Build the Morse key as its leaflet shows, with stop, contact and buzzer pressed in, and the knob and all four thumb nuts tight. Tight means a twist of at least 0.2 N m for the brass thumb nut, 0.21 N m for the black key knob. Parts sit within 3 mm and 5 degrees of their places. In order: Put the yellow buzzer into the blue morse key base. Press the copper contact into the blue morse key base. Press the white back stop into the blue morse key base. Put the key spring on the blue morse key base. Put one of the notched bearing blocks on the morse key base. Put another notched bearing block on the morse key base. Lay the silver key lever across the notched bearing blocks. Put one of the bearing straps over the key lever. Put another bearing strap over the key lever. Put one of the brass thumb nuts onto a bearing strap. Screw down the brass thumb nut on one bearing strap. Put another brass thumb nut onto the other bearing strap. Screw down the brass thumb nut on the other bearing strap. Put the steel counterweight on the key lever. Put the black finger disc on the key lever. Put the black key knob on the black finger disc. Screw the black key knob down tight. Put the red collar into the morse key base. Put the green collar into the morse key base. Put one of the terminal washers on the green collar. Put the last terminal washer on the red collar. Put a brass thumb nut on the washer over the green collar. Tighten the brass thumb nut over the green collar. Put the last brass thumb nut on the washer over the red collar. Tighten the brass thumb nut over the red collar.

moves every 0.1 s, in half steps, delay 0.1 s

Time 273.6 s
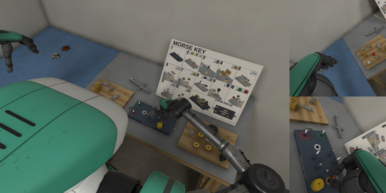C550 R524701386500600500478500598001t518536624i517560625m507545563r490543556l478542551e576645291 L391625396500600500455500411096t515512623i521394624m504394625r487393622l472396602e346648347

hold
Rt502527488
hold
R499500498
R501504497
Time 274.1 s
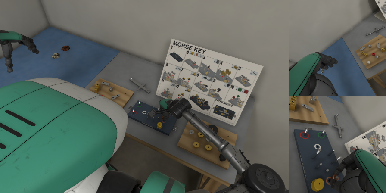C550 R524701386500600500478500598001t517536624i517560625m507545563r490543556l478542551e576645291 L391625396500600500455500411096t515512623i521394624m504394625r487393622l472396602e346648347

R503506496
R502506499
R500506500
R500504500
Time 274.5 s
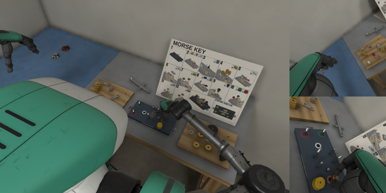C550 R524703385500600500478500598001t517536624i517560625m507545563r490543556l478542551e575646290 L391625396500600500455500411096t515512623i521394624m504394625r487393622l472396602e346648347

R500502500
R500502500
R500504500
R500504500
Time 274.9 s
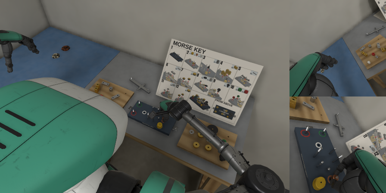C550 R524704385500600500478500598001t517536624i517560625m507545563r490543556l478542551e575646291 L391625396500600500455500411096t515512623i521394624m504394625r487393622l472396602e346648347

R500504500
R499504498
R499504498
R500504500
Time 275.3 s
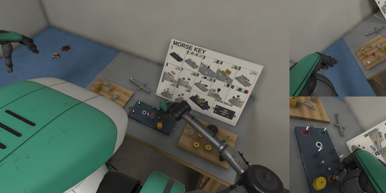C550 R524704385500600500478500598001t517536624i517560625m507545563r490543556l478542551e575647291 L391625396500600500455500411096t515512623i521394624m504394625r487393622l472396602e346648347

R500504500
R500504500
R500504500
R500504500
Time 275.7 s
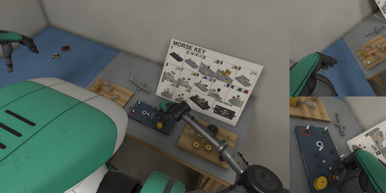C550 R524706386500600500478500598001t517536624i517560625m507545563r490543556l478542551e575647291 L391625396500600500455500411096t515512623i521394624m504394625r487393622l472396602e346648347

R500504500
R499504498
hold
hold
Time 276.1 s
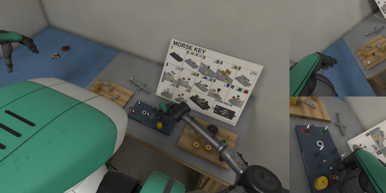C550 R524706385500600500478500598001t517536624i517560625m507545563r490543556l478542551e575647291 L391625396500600500455500411096t515512623i521394624m504394625r487393622l472396602e346648347

R500502500
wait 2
R500502500t502526488i504473487
R500504500
R502506499
R502508499
hold
R502508499
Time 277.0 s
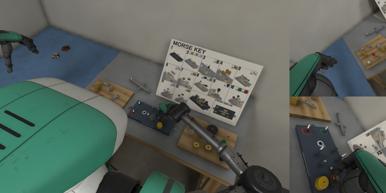C550 R524706385500600500478500598001t517536624i516559625m507545563r490543556l478542551e575648291 L391625396500600500455500411096t515512623i521394624m504394625r487393622l472396602e346648347

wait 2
R502504499
R502502499
R502498499
R502496499
R502494499
hold
